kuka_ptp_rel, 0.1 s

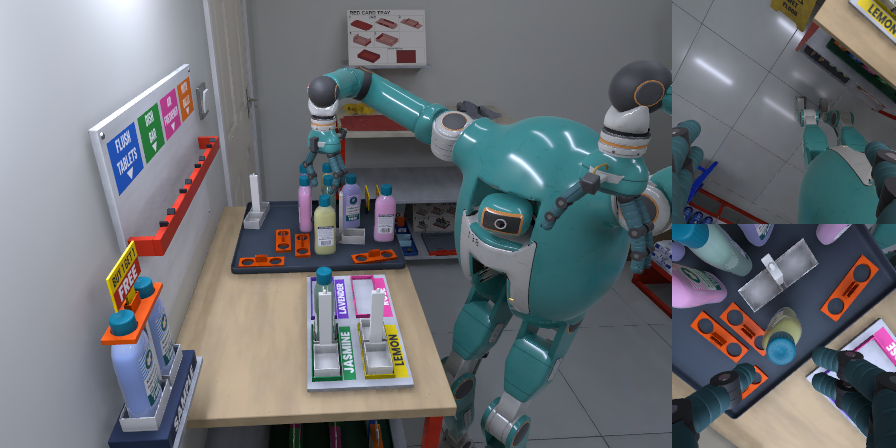R joints 81 103 -53 119 111 -95 -68, 355 -374 213, 0 0 -100, -31 95 0, 45, tips 0 -32 145, 12 30 146, -12 30 147. L joints 14 133 32 123 -38 88 -42, 270 255 316, 0 0 -100, 0 -100 0, 126, tips 0 75 145, 12 -74 147, -12 -74 147. Torso joints 469. Base. Camera 956 521 676, -51 -72 -47, -81 58 0

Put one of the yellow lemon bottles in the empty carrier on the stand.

R: PTP_REL {A1 -0.45, A2 0.42, A3 -0.26, A4 0.19, A5 -0.23, A6 0.63, A7 -0.48}
R: GRIP(45.0)
L: PTP_REL {A1 0.07, A2 -0.02, A3 0.01, A4 0.05, A5 0.02, A6 0.02, A7 0.06}
